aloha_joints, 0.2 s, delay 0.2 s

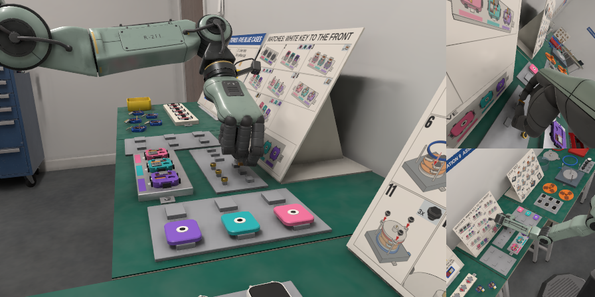R joints -30 33 63 -36 -97 86, 659 191 825, -6 -1 -100, 48 -88 -2, 7, tips 22 36 129, 24 73 131, 8 52 79, -13 49 71. Torso joints 672. Camera 709 -461 1050, -12 95 -28, 99 12 -3
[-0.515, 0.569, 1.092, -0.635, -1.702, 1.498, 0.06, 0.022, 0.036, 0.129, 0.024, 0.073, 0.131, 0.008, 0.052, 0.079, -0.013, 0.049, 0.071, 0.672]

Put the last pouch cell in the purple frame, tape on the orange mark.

[-0.480, 0.375, 1.454, -0.560, -1.560, 1.066, 0.00, 0.023, 0.044, 0.126, 0.025, 0.067, 0.128, 0.008, 0.053, 0.077, -0.013, 0.050, 0.068, 0.672]
